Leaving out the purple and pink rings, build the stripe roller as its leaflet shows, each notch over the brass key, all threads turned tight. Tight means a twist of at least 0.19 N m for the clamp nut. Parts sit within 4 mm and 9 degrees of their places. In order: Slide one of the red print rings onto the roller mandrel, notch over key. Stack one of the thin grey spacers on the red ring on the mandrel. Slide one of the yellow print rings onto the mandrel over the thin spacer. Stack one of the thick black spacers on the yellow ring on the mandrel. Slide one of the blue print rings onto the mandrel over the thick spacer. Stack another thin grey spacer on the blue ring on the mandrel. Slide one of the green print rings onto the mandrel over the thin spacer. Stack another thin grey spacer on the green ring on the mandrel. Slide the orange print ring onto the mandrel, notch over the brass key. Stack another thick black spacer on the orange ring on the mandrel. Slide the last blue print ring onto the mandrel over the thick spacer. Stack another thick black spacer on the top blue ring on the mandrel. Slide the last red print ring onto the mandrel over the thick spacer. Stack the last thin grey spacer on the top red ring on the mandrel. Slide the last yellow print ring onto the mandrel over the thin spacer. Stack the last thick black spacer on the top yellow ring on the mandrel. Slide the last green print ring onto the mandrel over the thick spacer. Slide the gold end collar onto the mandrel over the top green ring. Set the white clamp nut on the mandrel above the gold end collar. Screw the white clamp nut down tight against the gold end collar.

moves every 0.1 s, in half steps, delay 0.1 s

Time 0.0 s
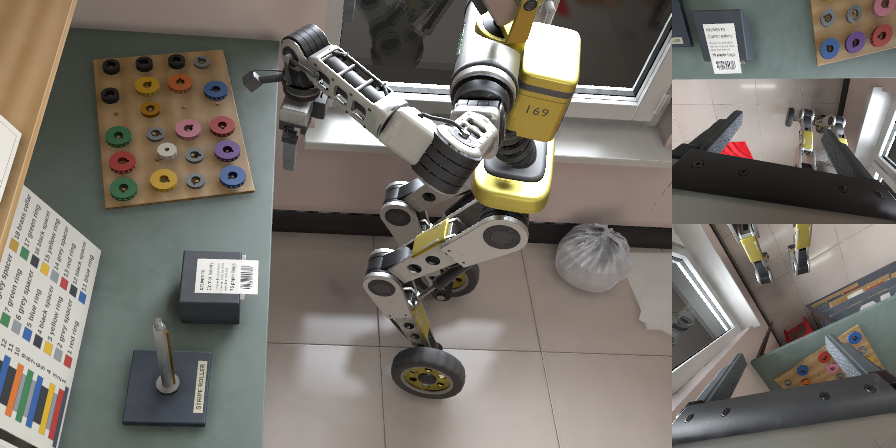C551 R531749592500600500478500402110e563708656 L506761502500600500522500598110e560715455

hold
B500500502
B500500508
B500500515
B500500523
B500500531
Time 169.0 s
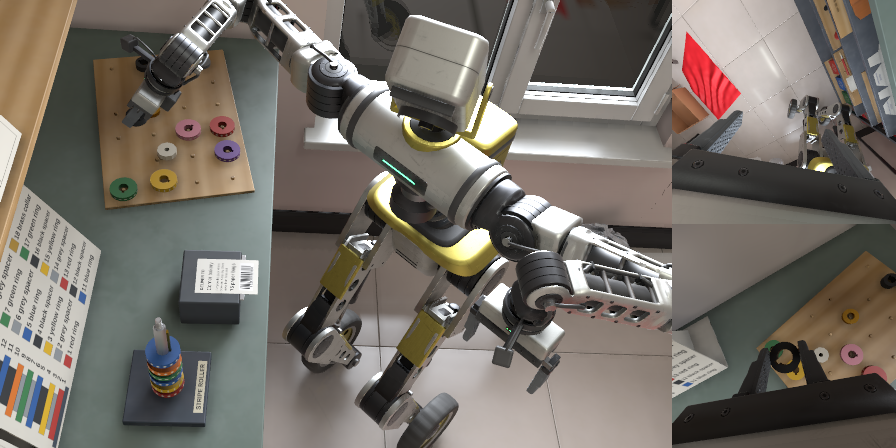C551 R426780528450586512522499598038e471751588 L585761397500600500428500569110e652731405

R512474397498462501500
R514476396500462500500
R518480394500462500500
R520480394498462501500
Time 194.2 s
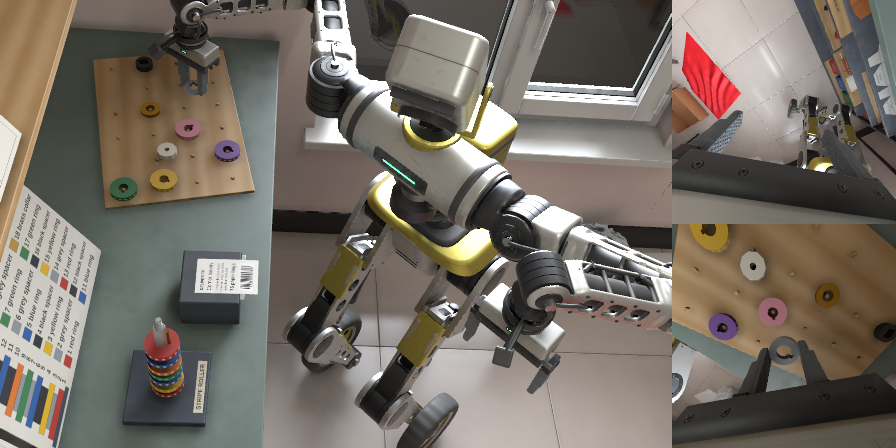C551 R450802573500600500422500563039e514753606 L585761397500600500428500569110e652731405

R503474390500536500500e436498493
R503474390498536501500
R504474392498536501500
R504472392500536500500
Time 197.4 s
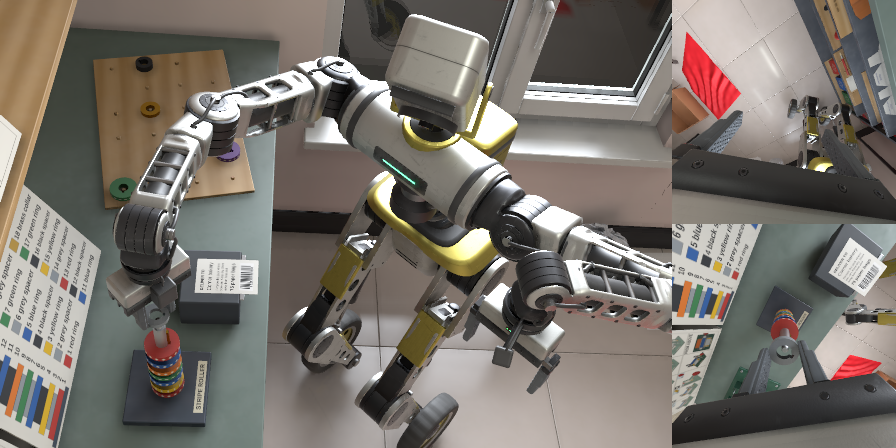C551 R455768413500600501573499569039e470731481 L585761397500600500428500569110e652731405

hold
hold
hold
R503516501498500501500
R504530500
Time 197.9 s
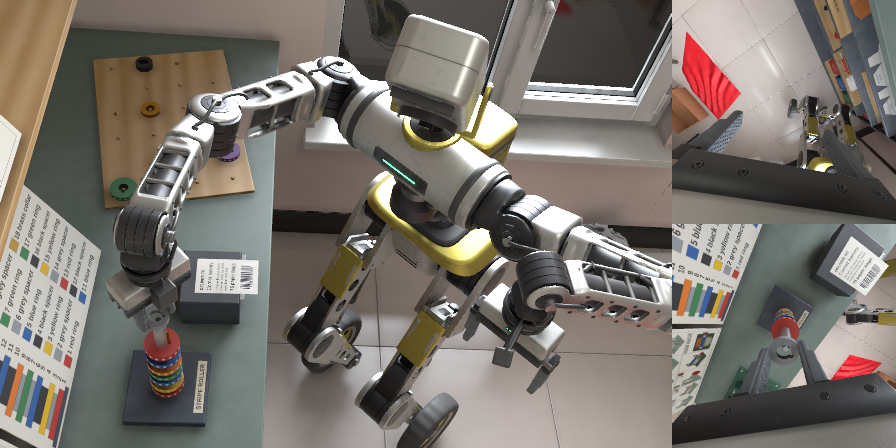C551 R455768413500600500572500569039e470731481 L585761397500600500428500569110e652731405

R503534501
R502528499
R500526500
R500526500
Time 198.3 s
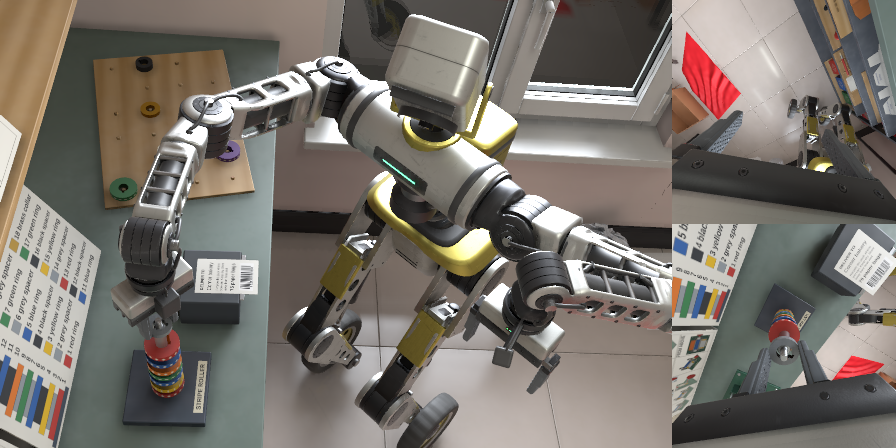C551 R456775413500600500572500569039e467734483 L585761397500600500428500569110e652731405

R500522500
R500516500
hold
R500502500
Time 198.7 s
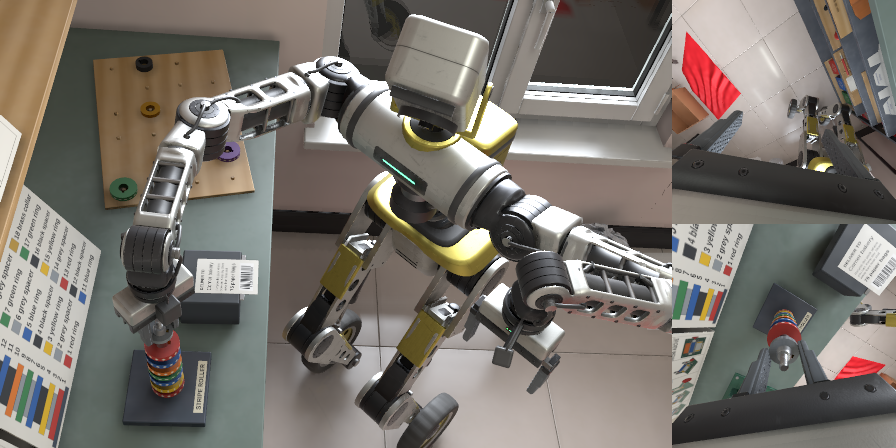C551 R456779413500600500572500569039e466736483 L585761397500600500428500569110e652731405

hold
hold
R500520500
R500536500
R500538500
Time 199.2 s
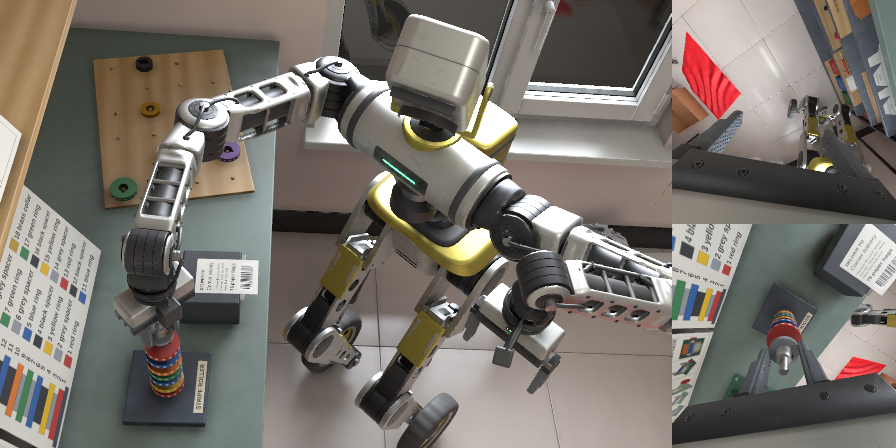C551 R456782413500600500572500569039e466737484 L585761397500600500428500569110e652731405

R500526500500500500511
R500512500
hold
hold
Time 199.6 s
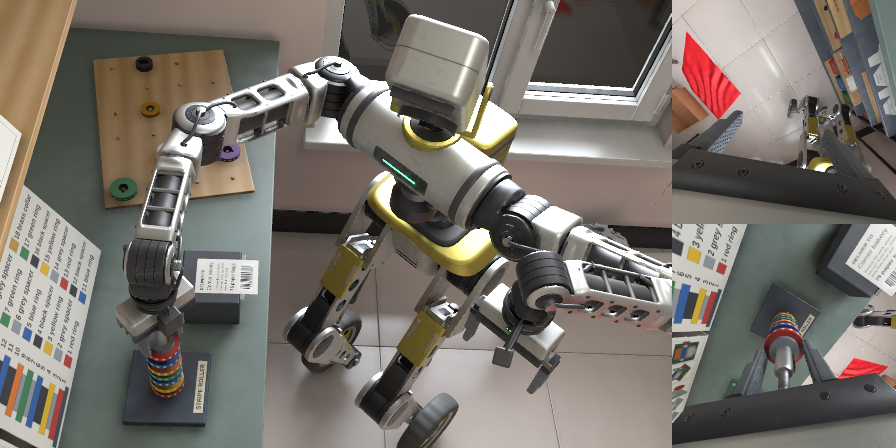C551 R456786413500600500572500569050e464740484 L585761397500600500428500569110e652731405

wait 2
R500474500500500500516
R500446500
R500420500
R502412504
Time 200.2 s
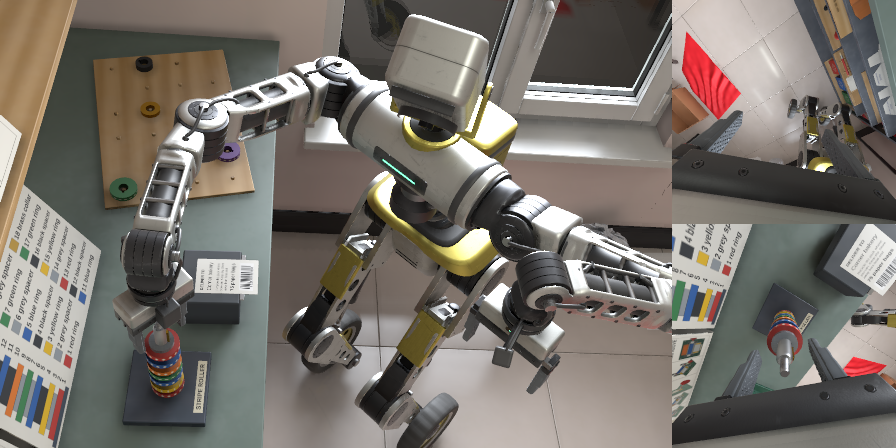C551 R456777413500600500572500569066e467735483 L585761397500600500428500569110e652731405

R497420519500498500500
R494442537500494500500
R489470570500488500500
R485496596500486500500
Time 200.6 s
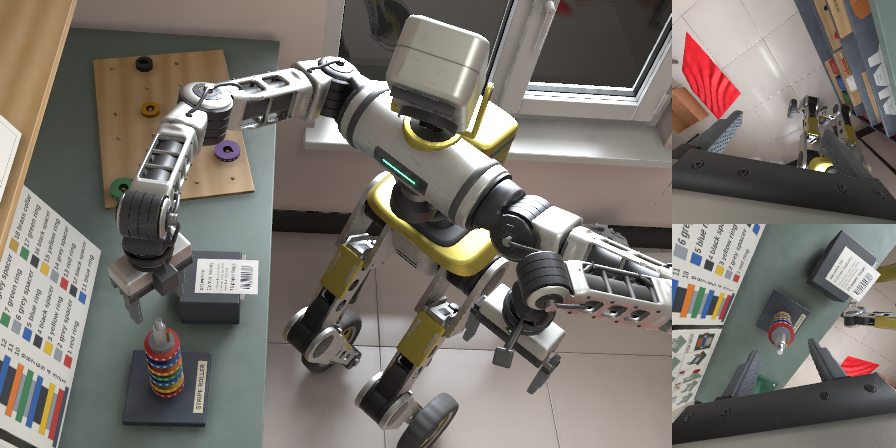C551 R455764421500600500569501572066e463729490 L585761397500600500428500569110e652731405

R483520607502486499500
R485536607501486497500
R486548604501486497500
R485554602500488500500
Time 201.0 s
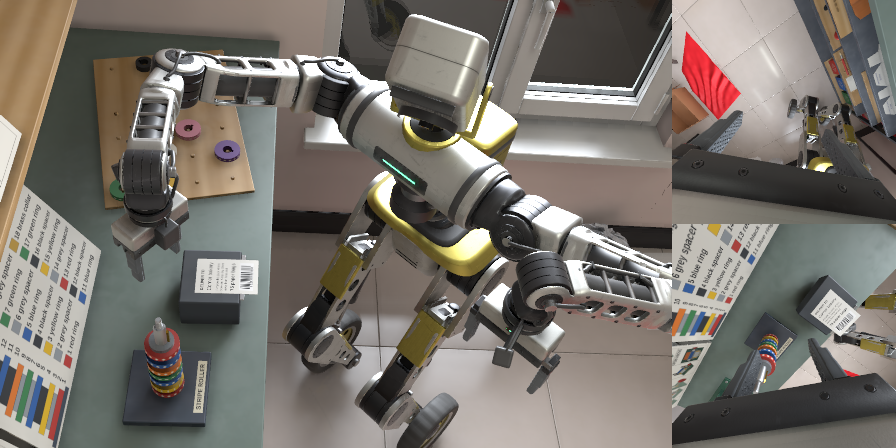C551 R451770443500600499561500579066e451734513 L585761397500600500428500569110e652731405

R484556600502488499500
R484554600502488499500
R486554600502488499500
R486554600500488500500
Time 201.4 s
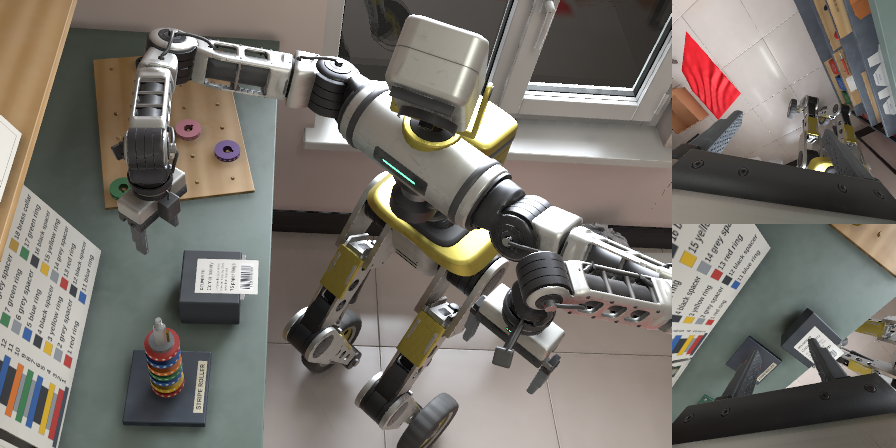C551 R448781464500600500554500584066e447741535 L585761397500600500428500569110e652731405

R486554600500488500500
R486552600502488499500
R484552599502488499500
R484552599502488499500
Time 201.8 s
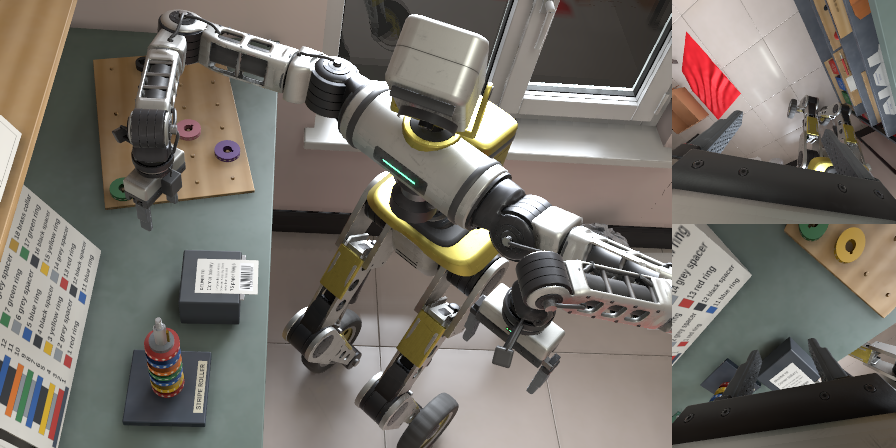C551 R445791483500600500547500588066e449747552 L585761397500600500428500569110e652731405

R485552598500488500500
R486552600500488500500
R486554600500488500500
R485552598500488500500
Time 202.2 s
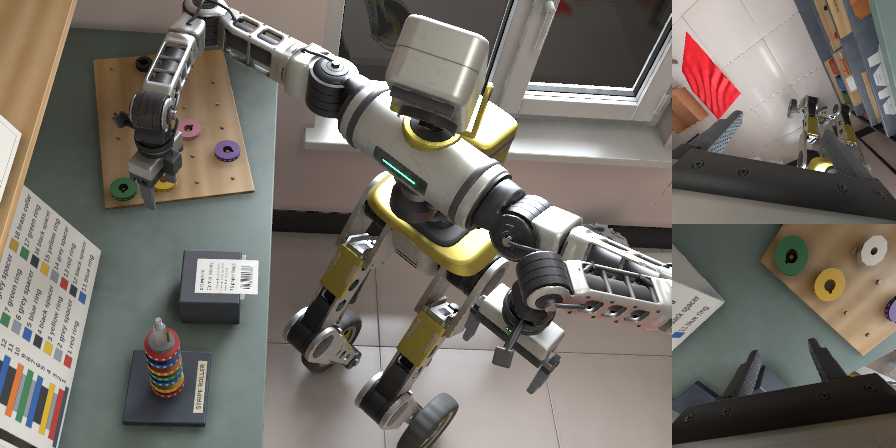C551 R442804507500600500538500592066e461752577 L585761397500600500428500569110e652731405

R486550593500490500500
R487546586502490499500e554506555
R489536570502492499500e543508540
R492528553501494502500e534506529 Le501500502
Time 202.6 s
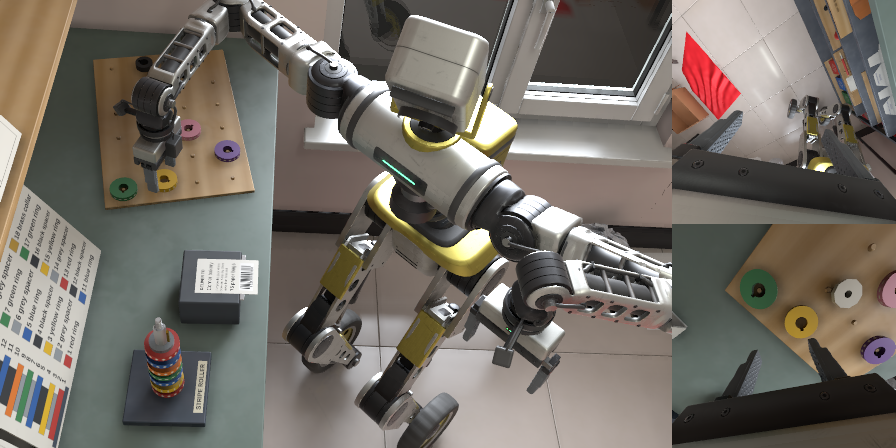C551 R439813523501600500532500595066e470753587 L585761397500600500428500569110e652731406

R495518535501496502500
R496512521
R497508514500498500500
R499504509
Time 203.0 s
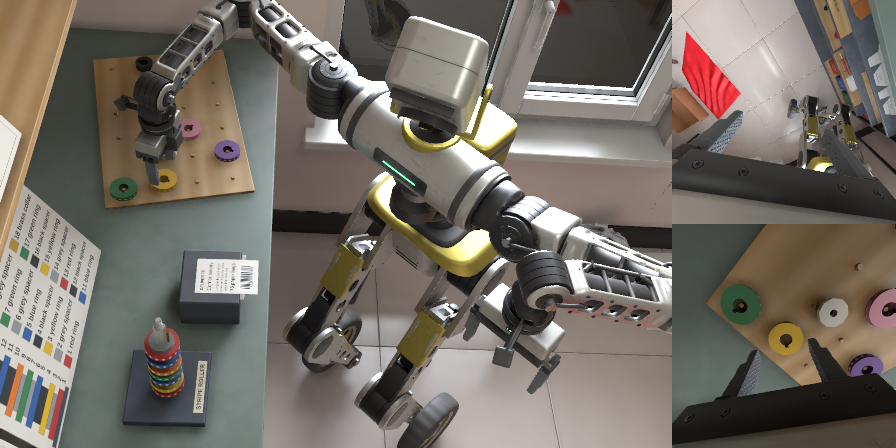C551 R438817530500600500529500596066e476753591 L585761397500600500428500569110e652731406

R500502504
hold
hold
hold
R501514497
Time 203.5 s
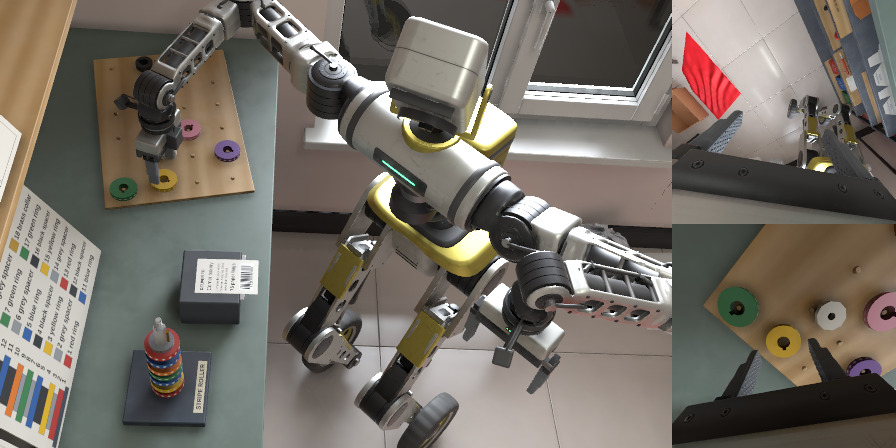C551 R438817531500600500529500596066e477753592 L585761397500600500428500569110e652731406

R501530497
R500538500502500499500
R500536500
R500528500
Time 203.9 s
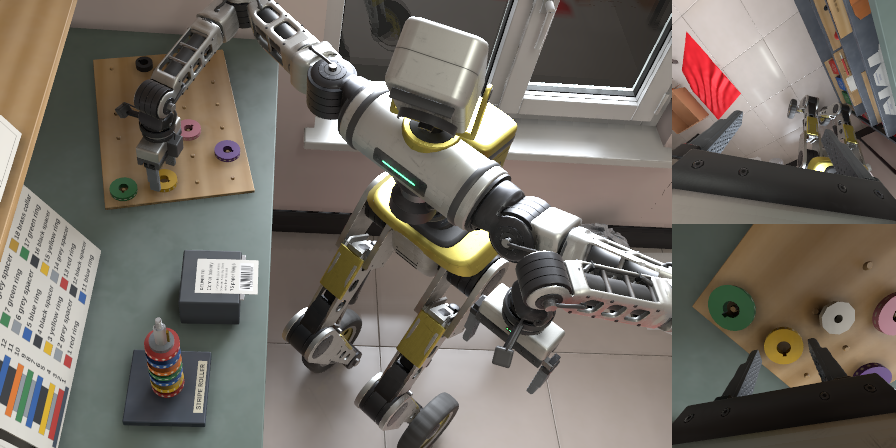C551 R438823531500600501529499596066e475753591 L585761397500600500428500569110e652731406

R499516498
R500508500
hold
hold
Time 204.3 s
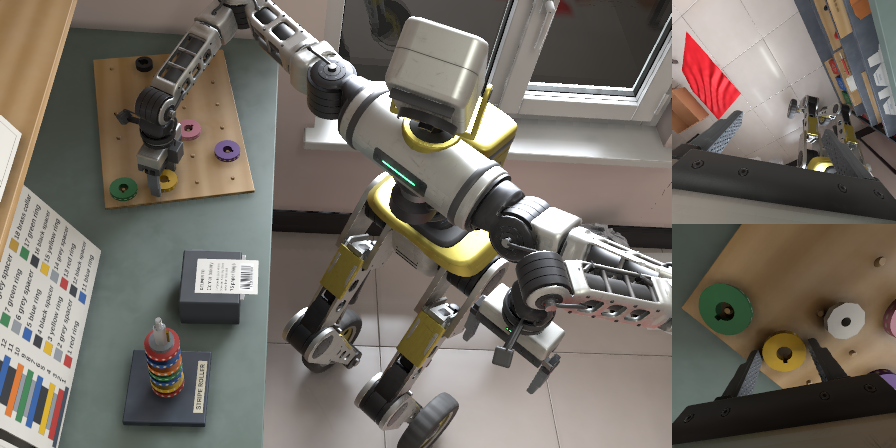C551 R438827531500600501529499596066e474753590 L585761397500600500428500569110e652731406

R500498500500500500460
R500498500500500500460
R500500500500500500460
R500500500500500500490
